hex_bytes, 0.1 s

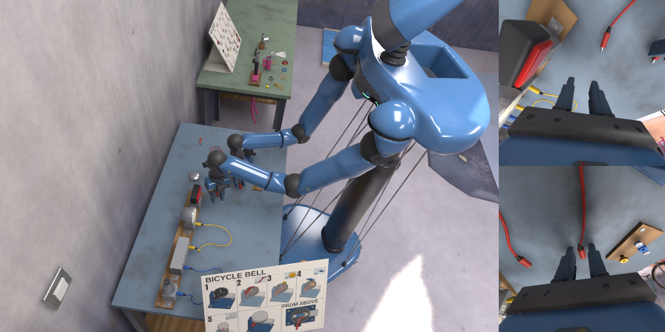R 50 1265 932, 15 93 -34, 92 0 39, 26. L -50 1198 802, 1 99 -14, 91 5 42, 29. Base. Camera 1281, 6 77 64, 100 -7 0

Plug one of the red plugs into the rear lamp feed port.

800800800800800800FED800800800800800800AFA800800800
